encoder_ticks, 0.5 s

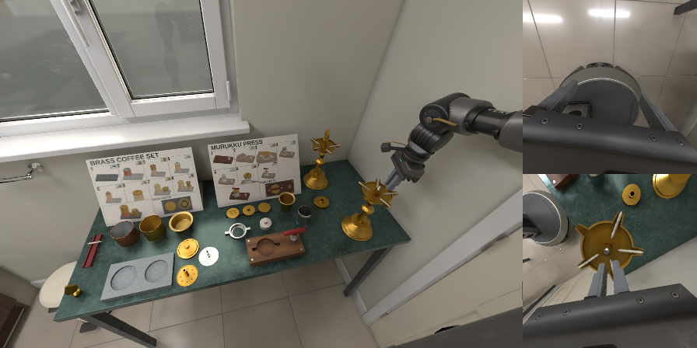R joints 99 59 -118 68 -68 18 -149, 532 -567 1084, 5 12 -99, 94 -35 1, 12. L joints -17 10 -28 25 1 0 -73, 15 311 523, 11 -2 -99, 97 -21 11, 110. Torso joints 922. Base. Camera 131 -18 1623, 71 -16 -69, -22 -98 0
3175,2722,704,2827,1271,2252,354,12,1858,2163,1729,2336,2061,2051,1221,110,922,0,0,2048

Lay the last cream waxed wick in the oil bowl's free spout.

3208,2795,814,3004,1242,2176,729,12,1859,2163,1729,2335,2061,2052,1221,110,922,0,0,2048
